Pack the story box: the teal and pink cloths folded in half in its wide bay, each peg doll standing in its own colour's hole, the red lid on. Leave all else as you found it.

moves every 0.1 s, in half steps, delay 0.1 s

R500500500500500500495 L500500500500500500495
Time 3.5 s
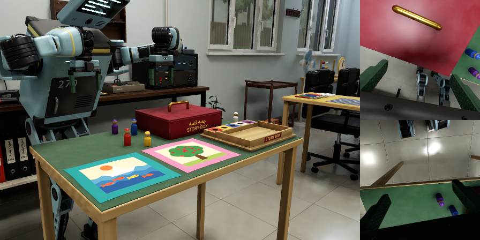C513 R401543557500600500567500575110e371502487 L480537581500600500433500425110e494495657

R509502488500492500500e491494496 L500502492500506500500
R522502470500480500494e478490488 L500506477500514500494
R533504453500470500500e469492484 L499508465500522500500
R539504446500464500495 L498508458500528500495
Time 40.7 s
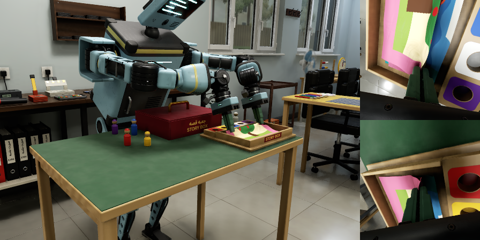C513 R554578524524593471440538571003e470522509 L592577557524593471440537571003e590516649

R500500500500500500512 L500500500500500500512
hold
hold
hold
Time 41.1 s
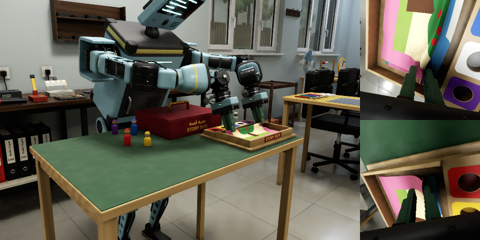C513 R554578524524593471440538571015e470522509 L592577557524593471440537571015e590516649

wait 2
R494466507507500506500 L497468505507500506500
R485432509512500511500 L488436515514500512506
R463422499514500512500 L475430541517500515500
R438434482514500512500e461466459 L462450569518500517510e498470532
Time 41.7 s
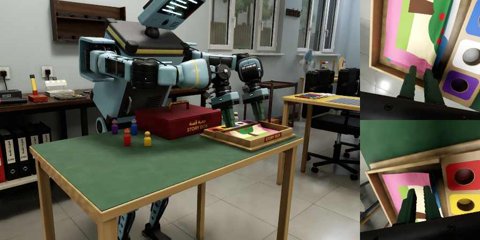C513 R552571525520595475439532572015e470519509 L591571558520595476439532573020e590513648

R418454465512500509500e438476445 L453476587518500517500e499480551
R407474452509500506500e420490441 L450498601519500515509e498492564
R402486446507500506500e411498442 L448508607517500515500e492500566
R402484446507498506500 L449508603517500515505
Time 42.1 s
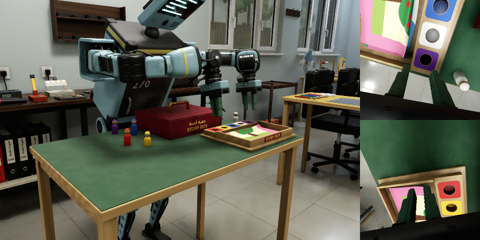C513 R536561518514598483437522575015e458514498 L582565576509599489436515576039e590509658

R400484446507498506500 L455508590515500512500
R402484446505500505500 L463506571512500509500
R402486446504500507500 L479504540
R402486446506500508500e403490475 L492504515
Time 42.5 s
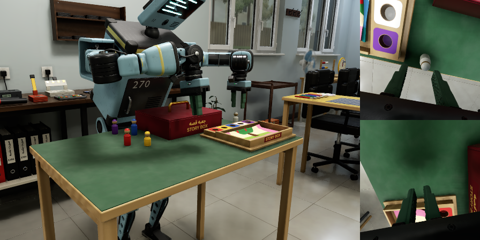C513 R515557506511599487436517575015e437514488 L572566594501600499436502576044e587510671

R402486446507500506500e404488482
R402484446505500505500e400490489
R404482449505500505500
R404482449507500506500 L500500500
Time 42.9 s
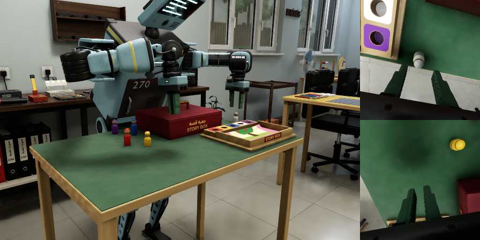C513 R494554495507599492436511576015e416512484 L571566596500600500436500576044e587510673

R404486447507500506500
R405484445505500505500
R404484447505500505500
R406484449505500505500
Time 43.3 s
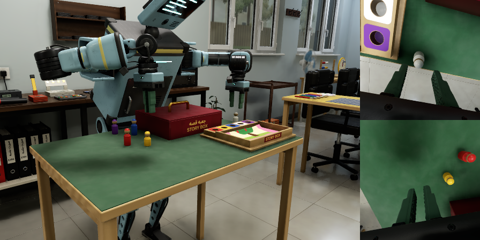C513 R473550484504600496435505576015e396511485 L571566596500600500436500576044e587510673

R416486456505498505500
R435490463505498503500
R464494479503500503500
hold
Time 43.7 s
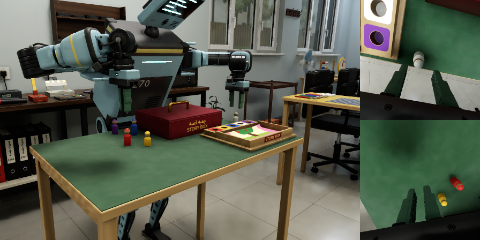C513 R457548475501600499434501575015e382510489 L571566596500600500436500576044e587510673

hold
hold
hold
hold
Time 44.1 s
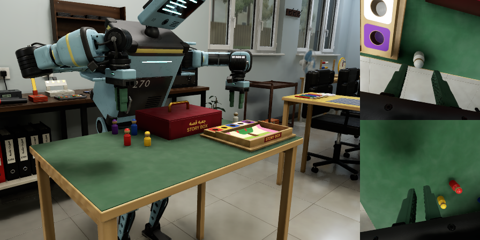C513 R454547473500600501435500576015e381510489 L571566596500600500436500576044e587510673

L500530500
R500500500 L499558498502500500500
L500568498
L500558500
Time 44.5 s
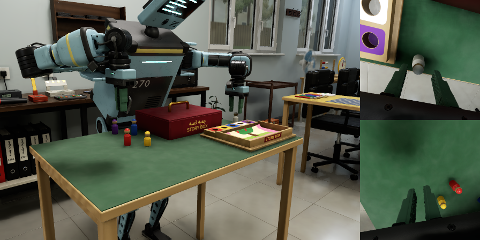C513 R454547473500600500435500576015e381510489 L571574596500600501436499577044e587512672

L500534502
hold
L500500500
L500500500500500500474
hold
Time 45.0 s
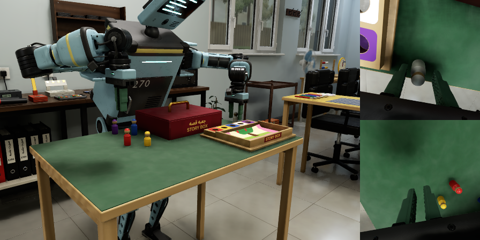C513 R454547473500600500435500576015e381510489 L571580596500600501436500576044e587514671

hold
hold
hold
hold
L501464490500500502492
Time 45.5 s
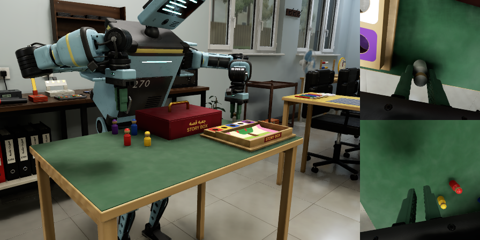C513 R454547473500600500435500576015e381510489 L571580596500600501436500576025e587514671

L501432473
L500428444e513476448
Re498494501 L498446417e517476416
L499470399
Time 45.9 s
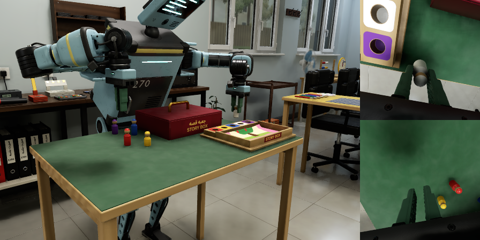C513 R454547473500600500435500576015e381510489 L571570590499600500436499576025e588511666

L500492395498500500500
L498512409
L499520432
L499516463
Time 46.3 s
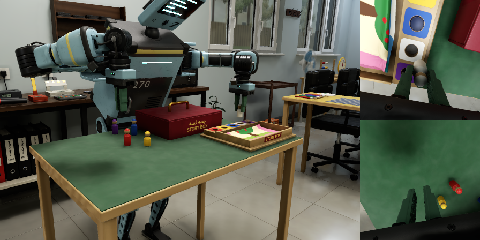C513 R454547473500600500435500576015e381509489 L571567569499600500436499577025e590510645

hold
hold
hold
L502504499500500498500
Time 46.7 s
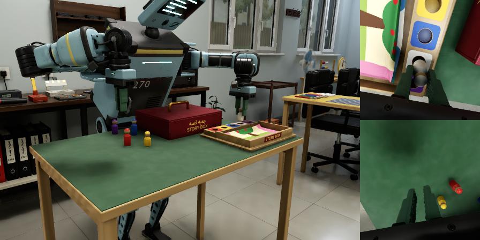C513 R454547473500600500435500576015e381509489 L571569564499600500436500577025e590511640

L504508499
L504514501
L502520500
L502524500
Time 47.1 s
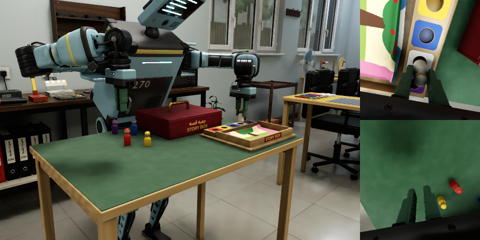C513 R454547473500600500435500576015e381509489 L571570564500600500436500577025e590512640

L500526500
L500528502
L503532505
L504518501
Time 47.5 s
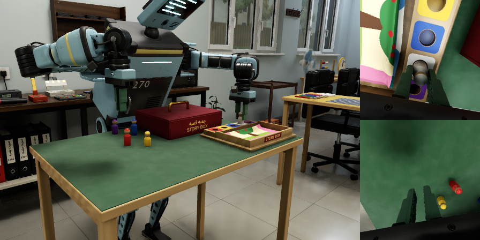C513 R454547473500600500435500576015e381509489 L571575564500600500436500577025e589514640

hold
hold
hold
L500500502500500500515
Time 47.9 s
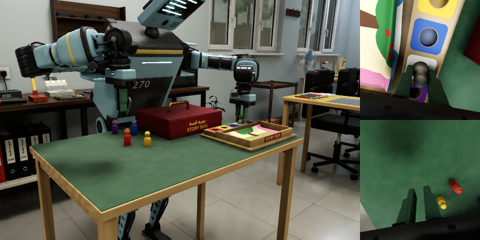C513 R454547473500600500435500576015e381509489 L571577564500600500436500577025e589515640

Le500494500
hold
hold
hold
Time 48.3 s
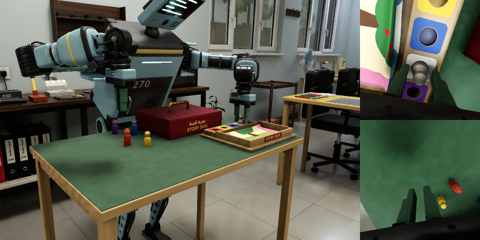C513 R454547473500600500435500576015e381509489 L571577565500600500436500577040e589515640

hold
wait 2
L500464498
L495428497
L471414493
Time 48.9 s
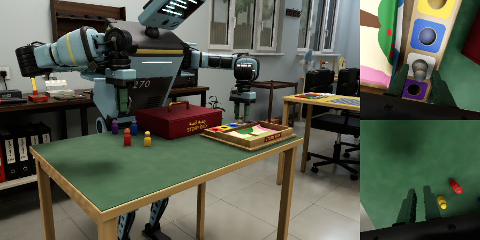C513 R454547473500600500435500576015e381509489 L571572564500600499436501577040e589514640

L441426489500498500500e495462470
L416448483502494500500
L400470479502492500500
L392482477502494500500
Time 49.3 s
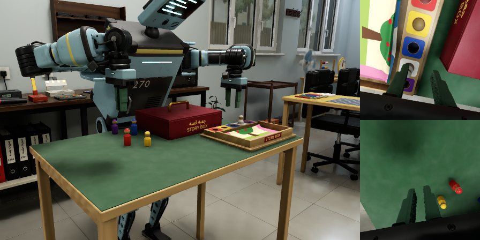C513 R454547473500600500435500576015e381509489 L557559561500600500433500575040e589506634

L390480476500494500503
L392480479500494500500e470480422
L392480479500494500500e468478424
L392480477500494500500e460482420
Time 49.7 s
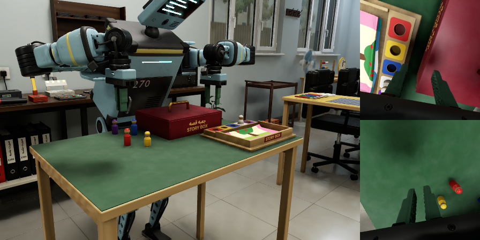C513 R454547473500600500435500576015e381509489 L534554557501600500430501572043e584504619

L392482477500492502500e451484417
L395478475500492502500e444478420
L392482477500494502500
L392482477500494500500
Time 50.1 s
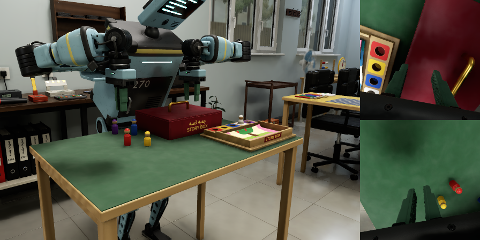C513 R454547473500600500435500576015e381509489 L511550552501600500426500568043e574499601

L396484478500494500500
L408496481500494502500
L427506486500496502500
L459506492
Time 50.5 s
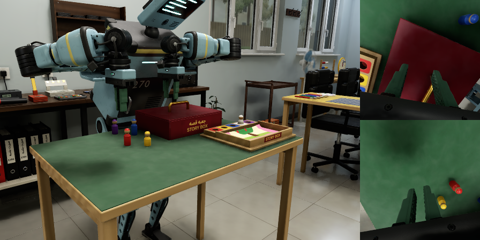C513 R454547473500600500435500576015e381509489 L492548548501600500424500565043e559497586

hold
hold
hold
B500499499
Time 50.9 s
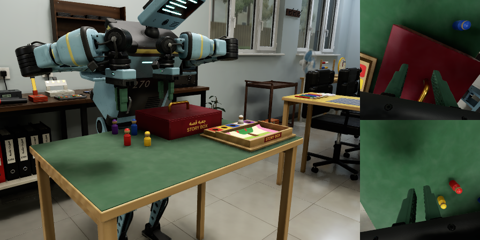C513 R454547473500600500435500576015e381509489 L487549547500600500423500564043e555497583

B496496496
B490490491
B483482485
B477476479
